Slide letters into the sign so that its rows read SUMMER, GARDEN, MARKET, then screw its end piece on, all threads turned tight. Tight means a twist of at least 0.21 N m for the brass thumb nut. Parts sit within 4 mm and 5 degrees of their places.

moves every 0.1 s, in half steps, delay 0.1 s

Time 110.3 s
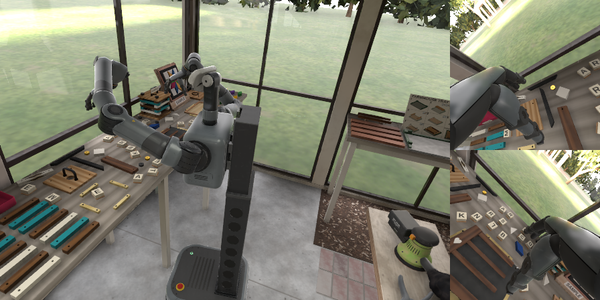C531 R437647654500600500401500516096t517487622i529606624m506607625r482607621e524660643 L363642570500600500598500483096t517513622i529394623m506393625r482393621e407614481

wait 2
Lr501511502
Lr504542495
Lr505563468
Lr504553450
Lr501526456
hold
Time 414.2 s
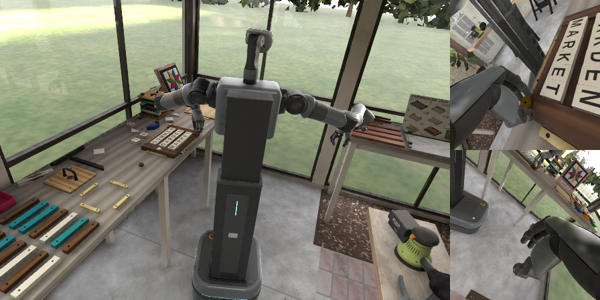C531 R691704636500600500405500532044t517517624i526577625m506577624r487540567e659637568 L468714670500600500449500586029t517475623i526429625m506429624r487458557e426648614

hold
Lr500500505
hold
hold
L500500498500474500500
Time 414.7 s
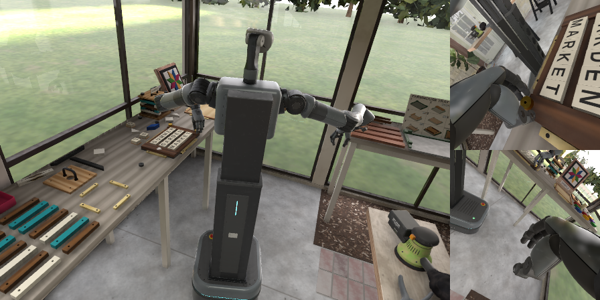C531 R691704636500600500405500532044t517517624i526577625m506577624r487540567e659637568 L468714670500600500449500586031t517477623i526429625m506429624r487459566e426648614

L500500498502444500500
L498500498502418500500
L498500498500404500500
L498500496500398498500
L500500498502396500500e458476415
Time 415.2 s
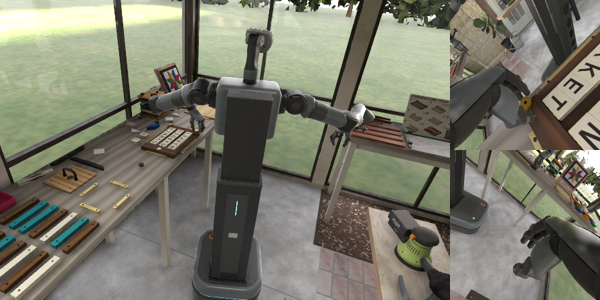C531 R691704636500600500405500532044t517517624i526577625m506577624r487540567e659637568 L467714669499600499408500538031t517477623i526429625m506429624r487459566e417647599

L500500498502396500500
L500500498502396500500
L500500498502400500500
L502498498502406500500e487488434
L504500498502410500500
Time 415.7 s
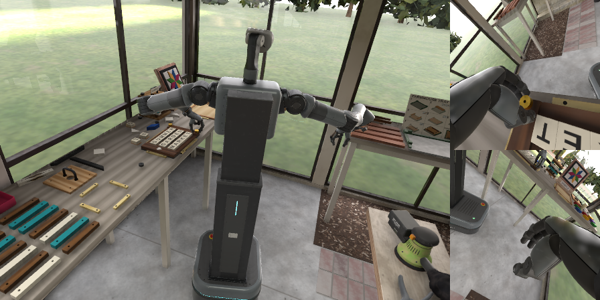C531 R691704636500600500405500532044t517517624i526577625m506577624r487540567e659637568 L467714669499600499415499448031t516477623i526429625m506429624r487459566e410641580

L506502496502408498500e530570427
L504500500504404500500
L502500500504398502500
L502498502502396502500
L502500502502394502500
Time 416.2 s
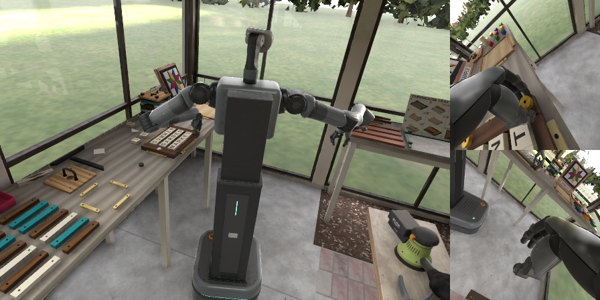C531 R691704636500600500405500532044t517517624i526577625m506577624r487540567e659637568 L467714669501600500486500401031t517477623i526429625m506429624r487459566e425665564

L502500502502402502500t500495500i500505500m500505500
L504500502500418502500t500491500i499510500m500510500
L502500502500444502500t500497500i500502500m500501500
L502500500500472502500t501493499i500503499m500502499r500500498
L500500498500508502500t502488496i500504498m500504497r500500497
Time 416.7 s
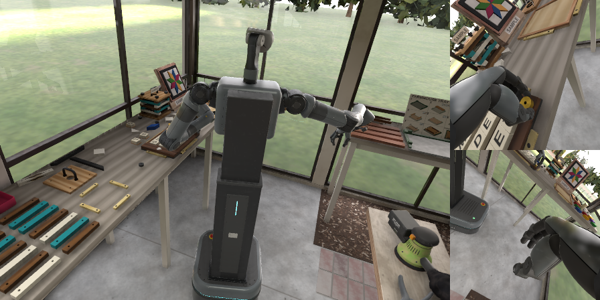C531 R691704637500600500405500532044t517517624i526577625m506577624r487540567e659637568 L468714669501600500554500416023t517473624i525434625m506433625r487459566e444680566

L500500498500542502500t502487496i500506498e454472489
L498500498498568500500t501487496i499508498m500508498r500500497
L498500500498588500500r500500497
L498500500500602500500t500488497m500507498
L498500498500606498500r500500497
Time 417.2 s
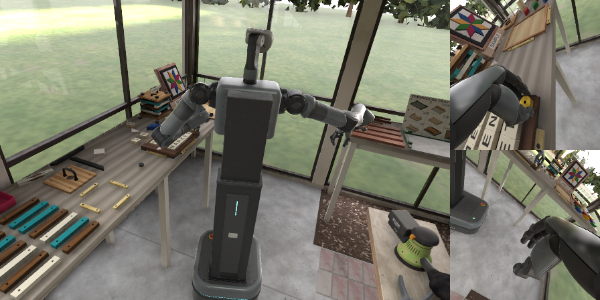C531 R691704636500600500405500532044t517517624i526577625m506577624r487540567e659637568 L468714669499600500504500400019t518470623i525434624m506435624r487459561e426666564

L498500498498602498500
L498502498498596498500
L496502500498592498500r500499498
L496500500498590500500
L496500500500590500500e499478564
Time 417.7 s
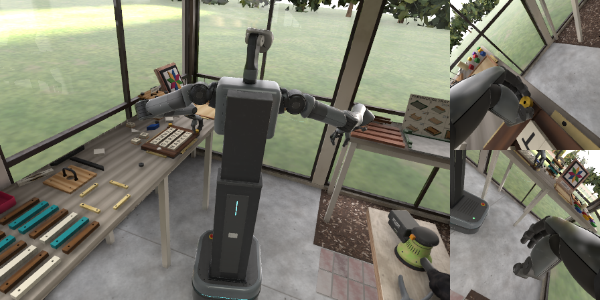C531 R691704636500600500405500532044t517517624i526577625m506577624r487540567e659637568 L467714669499600500424499435019t517470623i525434624m506435624r487459558e409638581

L498500502500596498500r500499499
L498500502498602498500
L500500502498606498500
L500500502498606500500
L502500502498606500500
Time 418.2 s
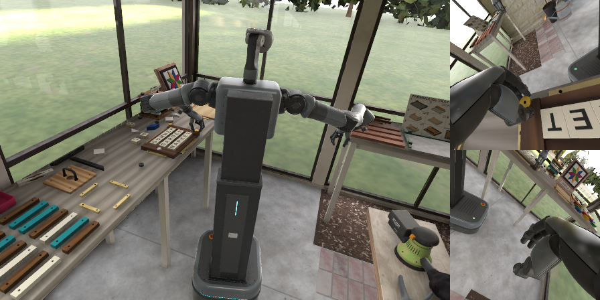C531 R691704636500600500405500532044t517517624i526577625m506577624r487540567e659637568 L467714669500600501400500510019t517470623i525434624m506435624r486457557e414643595

L502500502498604500500
L502500502498592502500
L502500502498576502500t501490497i500505498m500505498
L502500502498546502500t500496499i500502499m500502499
Lt500501500i500499500m500499500
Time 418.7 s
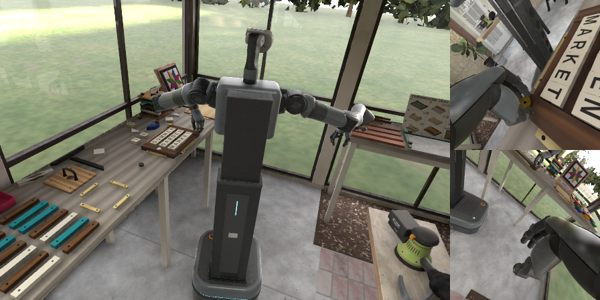C531 R691704637500600500405500532044t517517624i526577625m506577624r487540567e659637568 L467714670500600500446500584020t517471623i525434624m506435624r486457557e425647614

L502500500500504500500i500499500m500499500
Lt499502500i500499500m500498500
L500500500t500502500i500498500m500497500
Lt500503500i500497500m500497500
hold
Lt500503500r500501504
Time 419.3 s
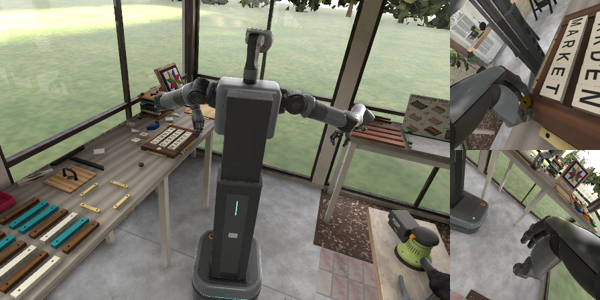C531 R691704637500600500405500532044t517517624i526577625m506577624r487540567e659637568 L468714670500600500449500586027t517474623i526430624m506431624r486457557e426647614

Lm500499500r500502506
Lr500502507
Lr500501505
Lr500500504
L500500500500498500500
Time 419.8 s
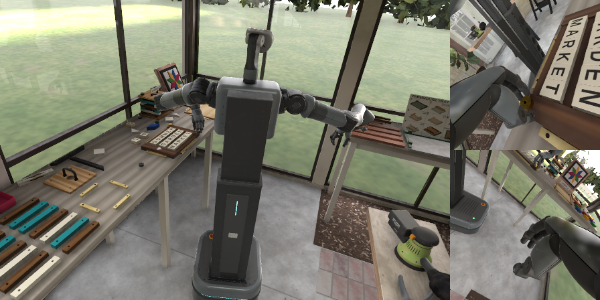C531 R691704636500600500405500532044t517517624i526577625m506577624r487540567e659637568 L468714670500600500449500586030t517477623i526429624m506430624r487460565e426647614

L500500498500476500500t500501500
L500498498500448500500
L498500496500422500500e465490449
L498500496500406500500
L498500496500398500500
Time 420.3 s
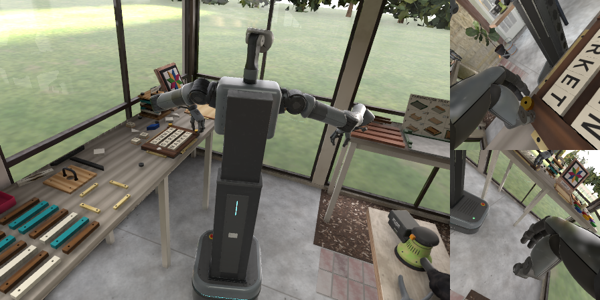C531 R691704637500600500405500532044t517517624i526577625m506577624r487540567e659637568 L468714669500600500413500548031t517477623i526429624m506430624r487459566e419646604

L498498498502396500500
L498498498502396500500
L498500498502396500500
L500502498502402500500
L502500498502408500500e489496434
